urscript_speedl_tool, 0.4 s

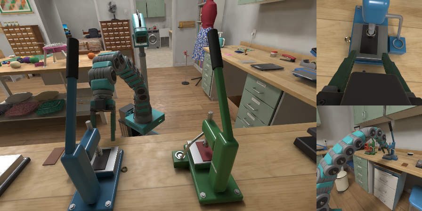R -213 355 397, 3 76 -65, -100 0 -6, 56. Camera 1237, -3 50 87, 100 5 0

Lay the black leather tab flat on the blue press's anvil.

speedl(in_tool([-0.071, -0.001, -0.206, 0.00, 0.00, 0.00]), a=5)
rq_move(4)
